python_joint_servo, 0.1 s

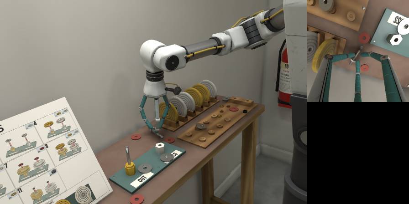R joints 60 21 -86 102 54 -88 -5, 539 19 28, 13 -1 -99, 7 100 0, 22, tips 0 -18 200, 15 9 200, -15 9 199. Torso joints 482. Base. Camera -159 565 515, 72 -57 -39, -65 -75 -10
arm.servo_j([1.055, 0.371, -1.506, 1.781, 0.936, -1.532, -0.095])
arm.gripper.move(0.022)
arm.move_thumb(0.000, -0.018, 0.200)
arm.move_index(0.015, 0.009, 0.200)
arm.move_middle(-0.015, 0.009, 0.199)
torso.move(0.482)
base.move(0.000, 0.000, 0.000)

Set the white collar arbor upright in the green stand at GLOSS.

arm.servo_j([1.050, 0.367, -1.510, 1.768, 0.930, -1.523, -0.099])
arm.gripper.move(0.023)
arm.move_thumb(0.000, -0.017, 0.200)
arm.move_index(0.015, 0.008, 0.199)
